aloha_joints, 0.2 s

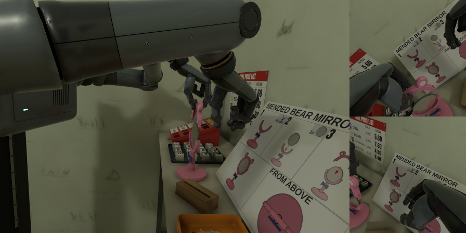R joints 69 52 -47 84 -95 65 -156, 616 -25 222, -13 30 -95, 91 41 0, 20, tips 17 29 123, 25 65 125, 6 65 125, -13 40 66. L joints 59 65 -43 132 54 -102 83, 538 152 236, 4 0 -100, -96 -26 -4, 5, tips 16 -36 122, 24 -58 124, 6 -58 124, -14 -43 56. Torso joints 617. Base. Camera 576 -504 309, -16 97 -17, 98 18 7
[1.038, 1.131, -0.752, 2.302, 0.935, -1.779, 1.457, 0.06, 0.016, -0.036, 0.122, 0.024, -0.058, 0.124, 0.006, -0.058, 0.124, -0.014, -0.043, 0.056, 1.200, 0.914, -0.821, 1.464, -1.652, 1.129, -2.726, 0.21, 0.017, 0.029, 0.123, 0.025, 0.065, 0.125, 0.006, 0.065, 0.125, -0.013, 0.040, 0.066, 0.617, 0.000, 0.000, 0.000]

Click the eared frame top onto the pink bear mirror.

[1.031, 1.132, -0.756, 2.306, 0.923, -1.778, 1.468, 0.00, 0.020, -0.067, 0.105, 0.023, -0.039, 0.116, 0.006, -0.041, 0.115, -0.013, -0.043, 0.056, 1.200, 0.914, -0.821, 1.464, -1.652, 1.129, -2.725, 0.21, 0.017, 0.029, 0.123, 0.025, 0.065, 0.125, 0.006, 0.065, 0.125, -0.013, 0.040, 0.066, 0.617, 0.000, 0.000, 0.000]
